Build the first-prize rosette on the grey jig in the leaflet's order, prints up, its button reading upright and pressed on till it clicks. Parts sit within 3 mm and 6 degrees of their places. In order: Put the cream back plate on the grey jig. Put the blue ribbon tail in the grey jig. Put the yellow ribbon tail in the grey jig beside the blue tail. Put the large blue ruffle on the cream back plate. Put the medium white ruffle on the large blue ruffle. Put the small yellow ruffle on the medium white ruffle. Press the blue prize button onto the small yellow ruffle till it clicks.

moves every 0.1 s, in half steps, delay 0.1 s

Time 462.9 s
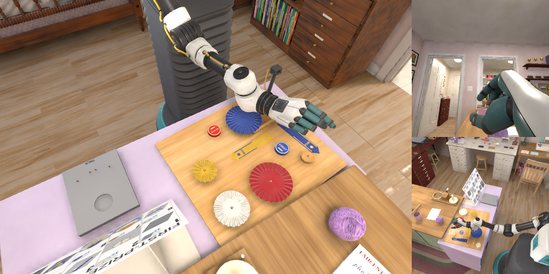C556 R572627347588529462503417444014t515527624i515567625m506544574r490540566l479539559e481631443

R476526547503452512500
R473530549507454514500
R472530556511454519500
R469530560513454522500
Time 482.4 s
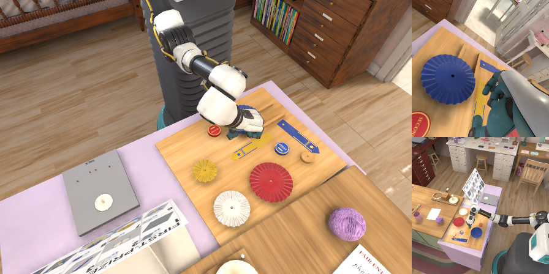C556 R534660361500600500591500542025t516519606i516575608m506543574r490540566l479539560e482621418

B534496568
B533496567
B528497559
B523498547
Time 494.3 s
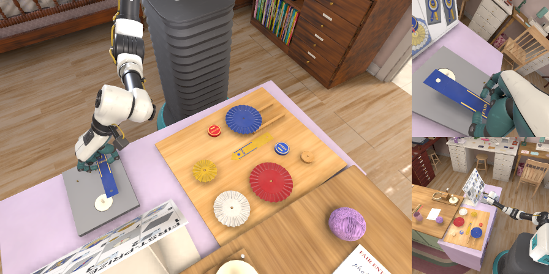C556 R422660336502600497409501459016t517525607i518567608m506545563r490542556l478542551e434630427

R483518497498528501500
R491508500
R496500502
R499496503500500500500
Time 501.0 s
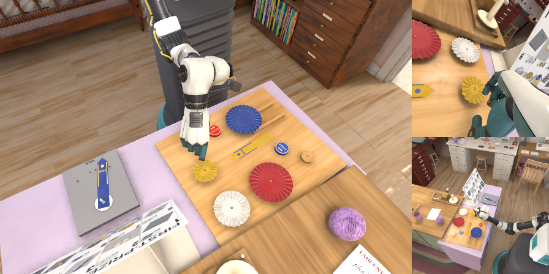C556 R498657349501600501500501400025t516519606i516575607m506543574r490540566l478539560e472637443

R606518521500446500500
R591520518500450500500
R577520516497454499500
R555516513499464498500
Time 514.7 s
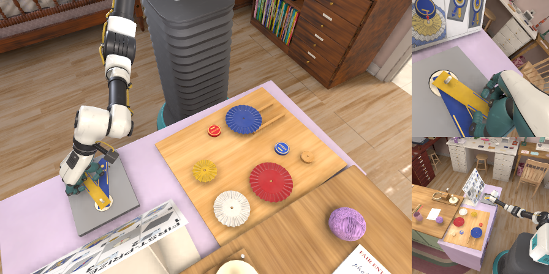C556 R410671327500600500429500429015t517526606i517567608m506544568r490541561l479540555e428627426

hold
hold
Rt500501499i500497499
Rt500501500i500499500
Rt500498500i500502500
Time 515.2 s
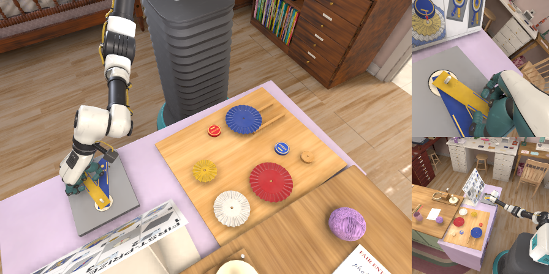C556 R410671327500600500429500429015t517526606i517567608m506544568r490541561l479540555e428627426

Rt500495501i500505500
Rt499493500i499508499m500500502r500500501l500500501
Rt499495500i499506500m500500504r500500502l500500502
Ri499503500m500500505l500499503
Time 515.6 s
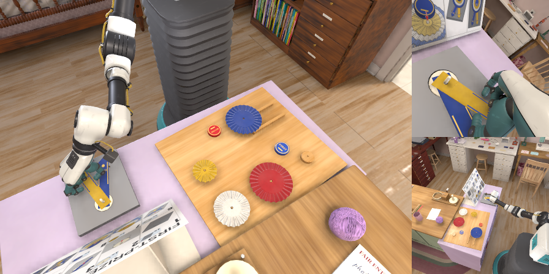C556 R410671327500600500429500429024t517519607i516574608m506543570r490541561l479540556e428627426

Rr500500502
R502492504m500500502r500500502l500500502
R502484504t500501500m500500501l500500502
R501474502m500500501r500500502
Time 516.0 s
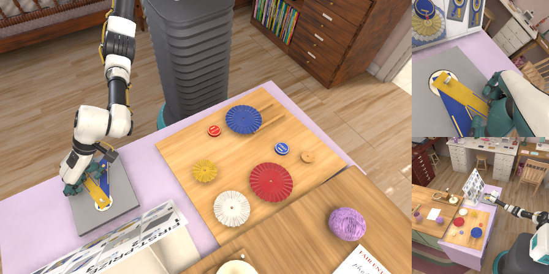C556 R411670327500600500429500429025t516519607i516575608m506543574r490541564l479539559e428627426

R501464502
R501456502r500499501
R500452504r500499501
R499460503
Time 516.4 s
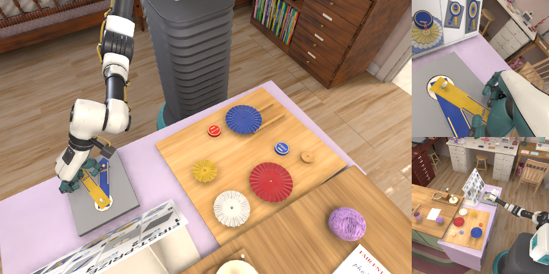C556 R411663327500600500429500429024t516520607i516575608m506543574r490540566l479539559e426625425

R499476503
hold
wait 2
Rt500499501i500502501m500500501
R502496504t501490509i500512504m499504512r499500506l500500501
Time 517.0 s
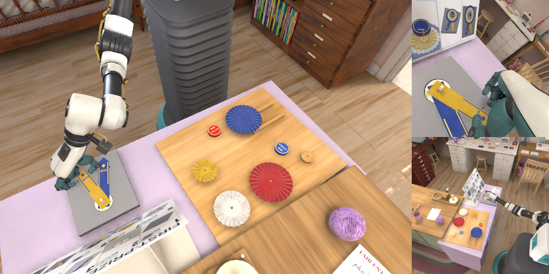C556 R410660327500600500429500429024t516520607i516575608m506543574r490540566l479539559e426625425

Rt501473514i501535506m498527535r498509529l501499515
Rt500458507i503545501m498565538r495544547l497521541
Rt497457494i505540494m499579521r496583534l492563539
Rt495469487m500558502r499575513l489584509
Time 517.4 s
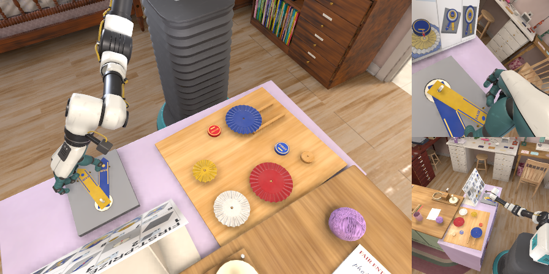C556 R410660327500600500429500429096t517487620i518615613m504584615r487561607l478545590e426625425

Rt499484489i502510496m500527494r501550491l491565486
Ri501503498m500511495l498530480
Rt502498498r501509495l501509491
Rt500499499 B503503500
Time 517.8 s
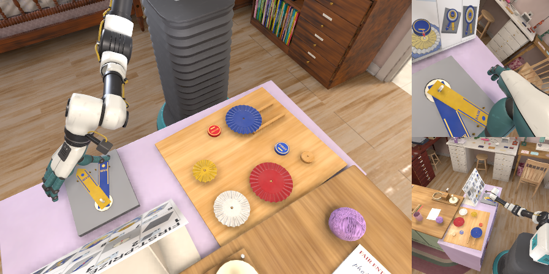C556 R410660327500600500429500429096t515464607i521630607m504627611r487627607l468622587e426625425

Rm500501499 B512510499
B522518499
B529523499
B530524499
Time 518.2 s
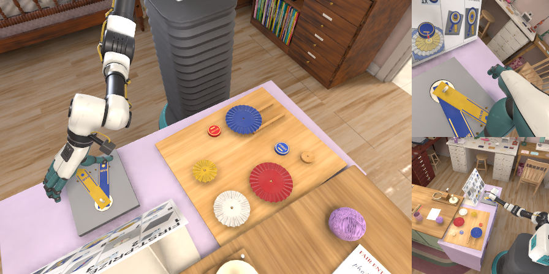C556 R417660325501600499429500429096t515463606i521629607m504630608r488631605l469625584e435625422

B524519499
B512510499
hold
hold
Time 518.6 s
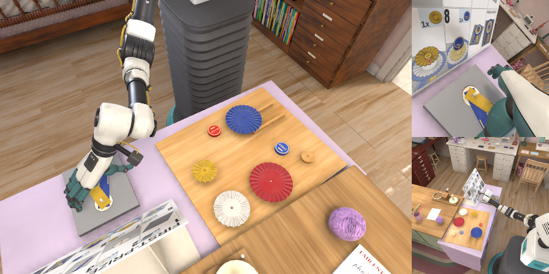C556 R428660320500600500429500430096t515463606i521629607m504630608r488631605l469625584e441625419

hold
hold
hold
hold
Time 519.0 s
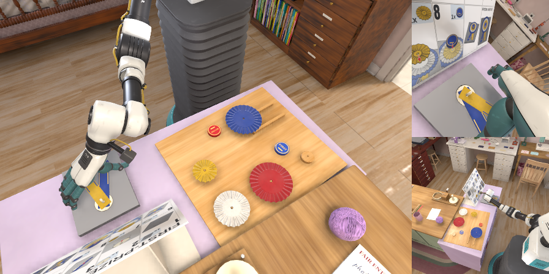C556 R426660321500600500429500430096t515463606i521629607m504630608r488631605l469625584e442625419

hold
hold
R529486510496488497500t500504503i500496504m500495504r500495504l501497504
R565478515493476495500t500505505i500495505r500495505
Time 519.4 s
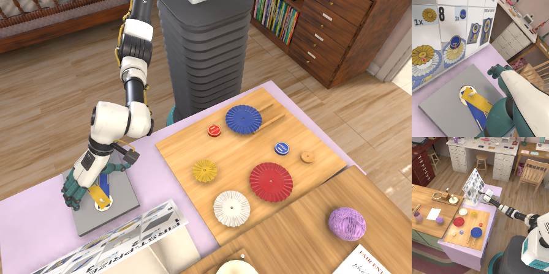C556 R426660320500600500429500429096t515463606i521629607m504630608r488631605l469625584e442626419

R597474526489464492500i500496504m500495504r500495504l501497504
R611472535490460489500t500503503i500496504m500496504r500495504l501496505
R618474545490460489500t500503502i500496504m500496504r500495504l501495505
R616478550492462488500t500503502i500495504m500496504
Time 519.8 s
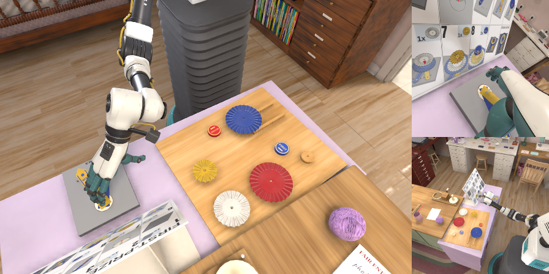C556 R446655325507600494448498414096t515469612i521624612m504624614r488624610l471620589e441633427

R615484557494462487500t500503502m500497502
R611486559495464489500t500503502
R611490563495464489500t500500499i500498501
R610492566497464488500t500504502i500496502m500497501
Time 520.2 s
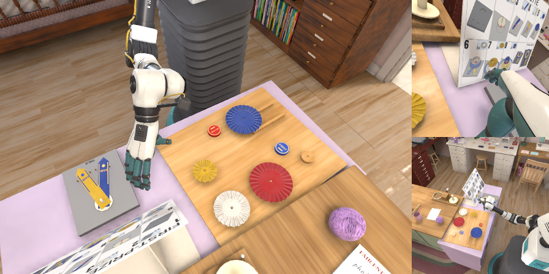C556 R469653336516598491472496404096t515473614i521620615m504621616r488621613l471617592e445640435

R608494570496466487500t500499500i500499500m500499500
R604496571497466488500t500505503i500498501m500498501
R603498574498466487500t500510505i500495502m500498501
R603498579498464487500t501515506i500493503m500496501
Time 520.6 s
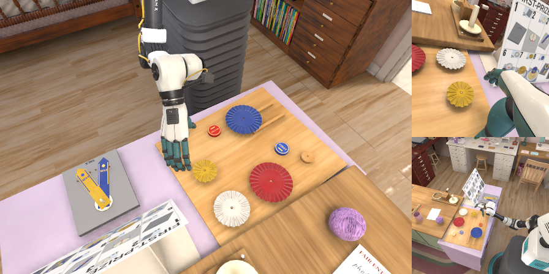C556 R491652350525597494495495400096t515475616i521617617m504619617r488621613l471617592e455647444

R598504581500466487500t500496498i500504498m500502499
R594506583500464487500
R591510587502464486500
R587512587502462486500t500496498
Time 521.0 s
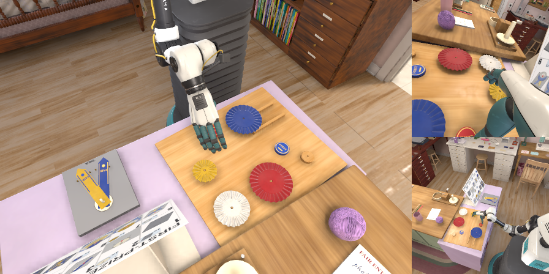C556 R511653367535594501519494402096t515475616i521619616m504619617r488621613l471617592e468652456

R578514586502462486500
R561512575503468487500
R534508546503482492500
R512502516501492497500
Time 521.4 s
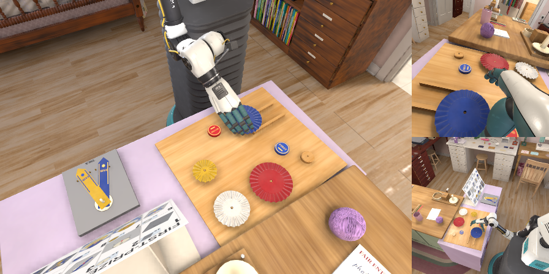C556 R526656383541590511541492409096t515474615i521620615m504620616r488621613l471617592e475653467

hold
hold
R501498502
hold
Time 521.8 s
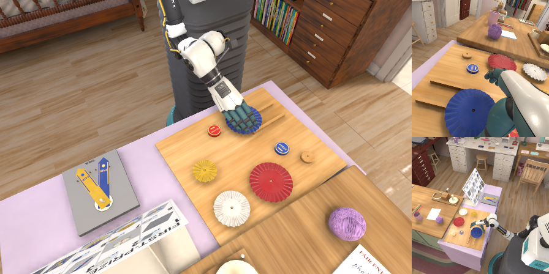C556 R526657384542590512543492410096t515474615i521620615m504620616r488621613l471617592e475653467

hold
R511502504502490499500
R522508505501480497500
R528518506501476497500
R526526507501476497500
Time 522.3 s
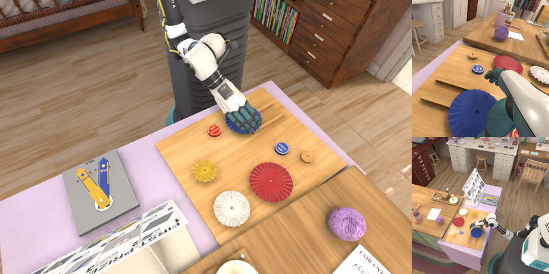C556 R529659384541590517552492415096t515474615i521620615m504620616r488621613l471617592e474653464

R518532505
R508534503499494498500
R502528504
R499518503
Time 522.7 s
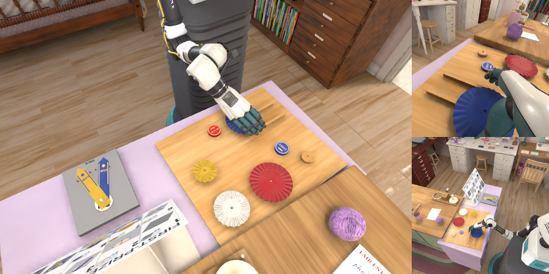C556 R532665385541589520558492419096t515474615i521620615m504620616r488621613l471617592e473653464

R501506502
hold
hold
hold
Rt500508505i500488508m500489508r500487508l501491508
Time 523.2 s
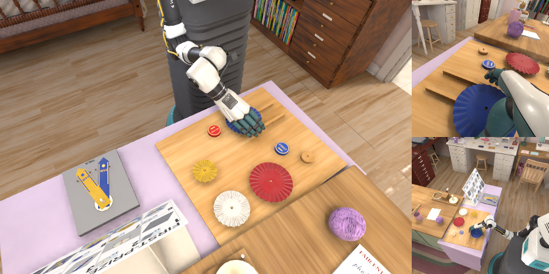C556 R532667385541589520557492419096t515474615i521620615m504620616r488621613l471617592e472653465

Rt500512507
Ri500488507m500488507r500488507l500489508
Rt500504502i500496502m500498500r500498501
Rt499500498i500498500m500498499r500496501l500497502
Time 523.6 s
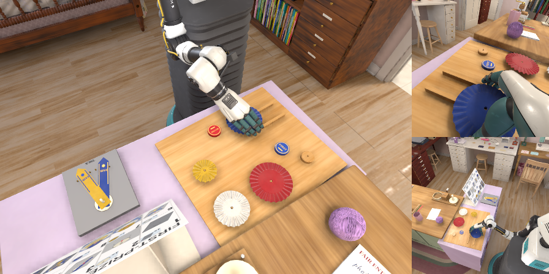C556 R532666385541589519557491419096t516479619i521608623m504613623r487613619l472605602e472653465

Rt498503499i500497500m500497499r501495501
R500496504r501496501
R500490504t499506502i500497501m500496502r501497501
R500484504m500495502
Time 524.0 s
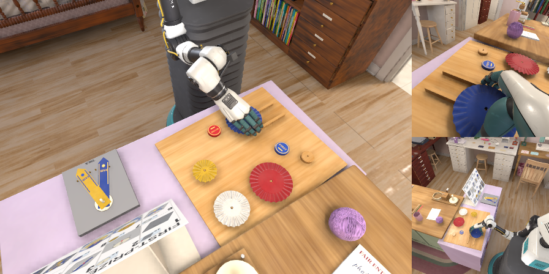C556 R532666385541589520557491419096t515480618i521606623m504613622r487613619l472604602e472653465

R501476502t499504502
R501468502t498503501i500498501
R501462502t497503501
R501460502
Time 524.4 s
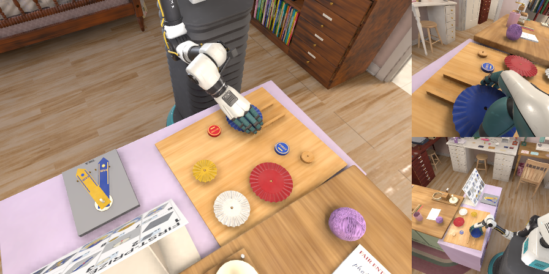C556 R532662385541589520557492419096t516481619i521604624m504612622r487613619l472605602e473653464

R503460501
R503470501
hold
hold
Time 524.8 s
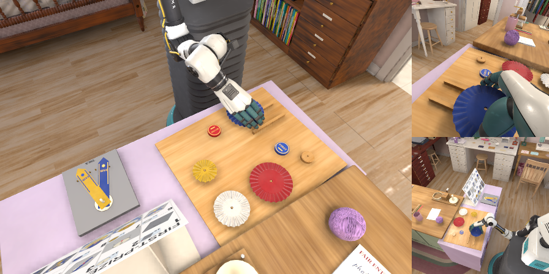C556 R532656385541589520557492418096t515481619i521604624m504612623r487613619l472605602e475652461

hold
R474488484500510500500
R445480465500520500500
R414478447499530498500
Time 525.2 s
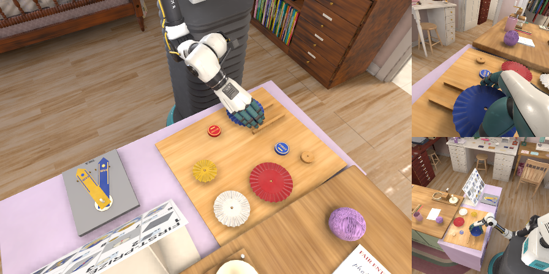C556 R529655383542589518554492416096t515481619i521604624m504612623r487613619l472605602e469652459

R400480438499532498500
R396482433499532498500
R395484431497532499500
R395490431497530499500
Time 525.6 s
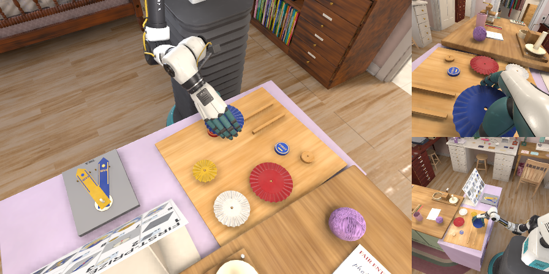C556 R509651369546589508535491407096t515481619i521604624m504612623r487613619l472605602e443648450

R395492431497528499500t497503501m500496501r502497501l500499501
R394496429499528498500
R394498429499528498500
R394500429497528499500
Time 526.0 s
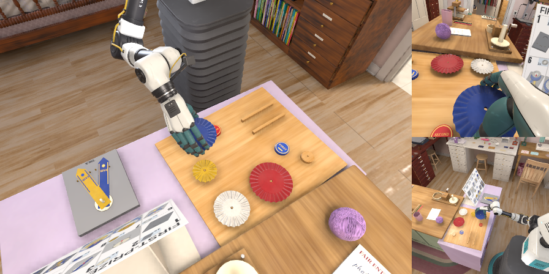C556 R490650356547588499518490402096t514480619i521604624m504612623r488613619l472604602e424638446

R397502430497528499500
R397504430497528499500
R397506430497528499500
R394510429498528501500
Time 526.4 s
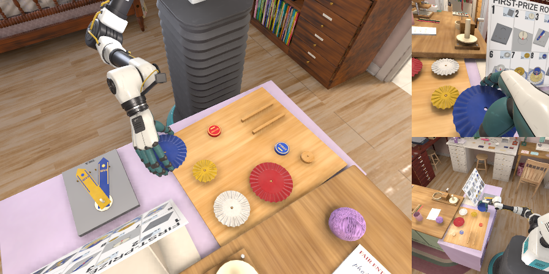C556 R469651341547588490499489401096t514480619i521604624m504612623r488613619l472604602e411627442

R397514430498530501500
R399516431496530500500t499504501m500497501l499499500
R400520433496532500500
R407524438496532502500l499500500
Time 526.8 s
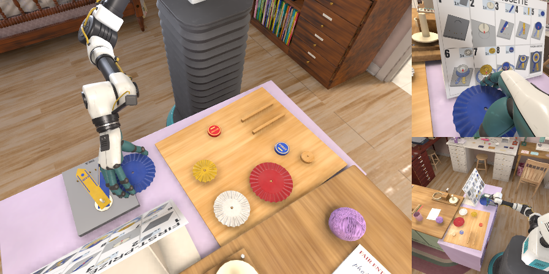C556 R445655324544587478476487404096t514481619i521604624m504612623r488613619l472604602e411623437

R420526446498530501500l500502499
R439524457498524501500l500501500
R457516472498518501500l500501499
R480508486499512503500r500496501
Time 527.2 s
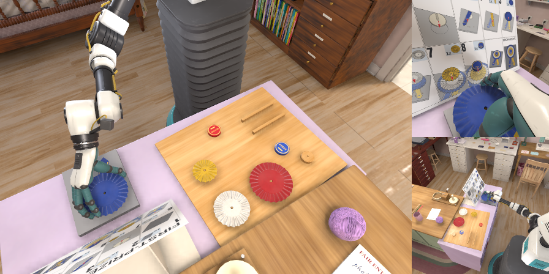C556 R429660313539587469459487410096t515481619i521603624m504613623r488614618l472606601e418624431

Rl500498501
Rm500496501l500498501
Rr501497501
R502498504
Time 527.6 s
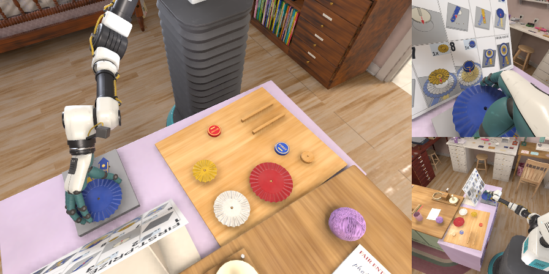C556 R427661311537587468455486412096t516481619i521603624m504612623r488613618l472603603e420624430

R502498504t497504501l500501500
R502500504
R503500505
R503504505t497504501l500501499
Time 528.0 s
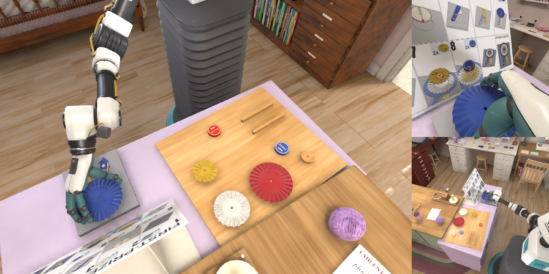C556 R427662311537587468456486412096t515481619i521603624m504612623r488613618l472604602e420625431

R502504504
R501508502l500501499
R501506502m500497500l500502499
hold
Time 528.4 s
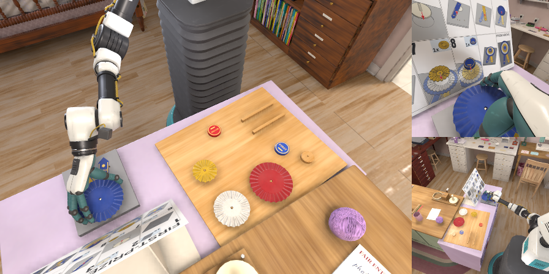C556 R427664312537587468456486411096t515481619i521603624m504613623r488613618l471605601e421626431

hold
Rl501498501
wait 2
R502500504t499503501m500496501l500501500
R502504504
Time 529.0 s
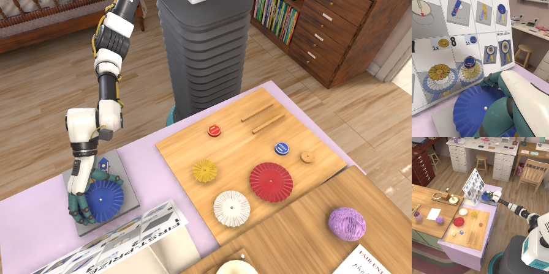C556 R427664311537587468456486411096t514481619i521603624m504613622r488614618l472606601e421626431

R502506504
Rl500498501
R502500504
Rl499499501
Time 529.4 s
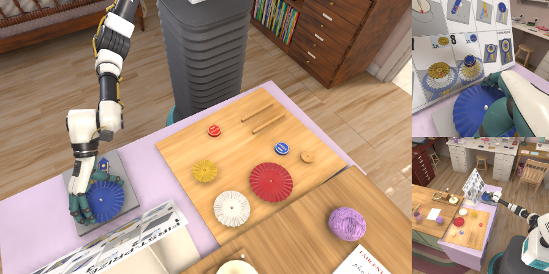C556 R427665312537587468456486411096t516481619i521603624m504612622r488613618l472604602e421626431

Rl499499501
Rt497503501
Rl501500500
Rt499502500m500498500r500498501l501500500
Rt500501500m501500500r500501500l500501500
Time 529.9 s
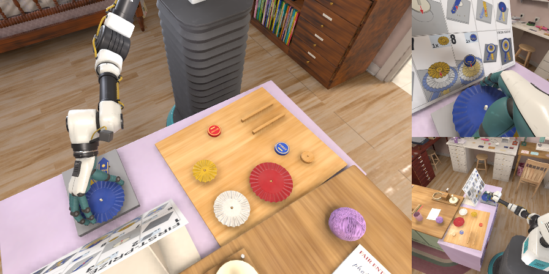C556 R427665312538587468456487411096t516481619i521603624m504612622r488613618l472604602e421626431

Rt500498499i500502500m500502499r500502499l499502499
Rt503495498i500504499m500504497r500503497l499503498
Rt504491495i500511495m500506495r500508494l499514489
Rt498490493i500512493m500507495r500507495l500512491
